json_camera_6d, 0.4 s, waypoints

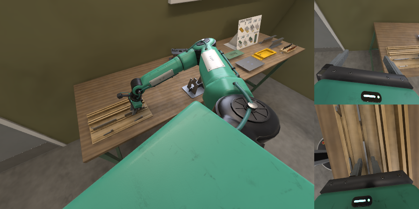R -163 45 706, -28 68 68, -49 -71 51, 28. L -597 135 312, -26 -22 94, 95 -21 22, 110. Base. Head -41 54. Camera 631, 0 -59 -81
{"right": {"position": [-0.163, 0.045, 0.706], "rotation": [-0.826, 0.184, -0.533, -0.487, -0.709, 0.510], "gripper": 0.028}, "left": {"position": [-0.597, 0.135, 0.312], "rotation": [-0.146, -0.954, -0.262, 0.954, -0.206, 0.220], "gripper": 0.110}, "base": [0.000, 0.000, 0.000], "head": [-0.709, 0.938]}

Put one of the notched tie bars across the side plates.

{"right": {"position": [-0.164, 0.049, 0.714], "rotation": [-0.826, 0.178, -0.535, -0.486, -0.707, 0.514], "gripper": 0.028}, "left": {"position": [-0.597, 0.135, 0.312], "rotation": [-0.145, -0.954, -0.263, 0.954, -0.206, 0.220], "gripper": 0.110}, "base": [0.000, 0.000, 0.000], "head": [-0.704, 0.938]}
